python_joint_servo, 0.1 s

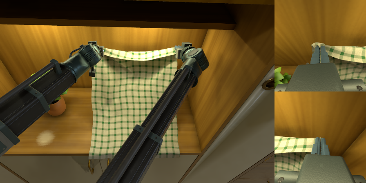R joints -12 219 225 49 -44 -58, 1018 166 1247, 59 66 -46, 75 -66 0, 2. L joints 11 89 93 -44 -48 56, 758 433 1231, 56 63 -53, 75 -66 0, 3. Torso joints 869. Camera 350 -182 1803, 48 42 -77, 69 -72 4
right.servo_j([-0.212, 0.219, 0.225, 0.848, -0.773, -1.013])
right.gripper.move(0.002)
left.servo_j([0.192, 0.089, 0.093, -0.771, -0.832, 0.971])
left.gripper.move(0.003)
torso.move(0.869)

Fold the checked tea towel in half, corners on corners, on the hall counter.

right.servo_j([-0.212, 0.219, 0.226, 0.862, -0.767, -1.024])
right.gripper.move(0.000)
left.servo_j([0.191, 0.089, 0.093, -0.786, -0.825, 0.981])
left.gripper.move(0.000)
